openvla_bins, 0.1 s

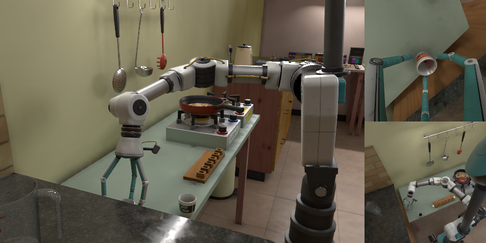R -165 248 940, -7 100 -2, -12 -2 -99, 74, tips 0 -43 199, 37 22 199, -38 22 199. Camera 1357, 1 -95 -31

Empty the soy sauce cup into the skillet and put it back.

136 120 127 128 121 126 110 128 128 128 128 128 128 128 128 128
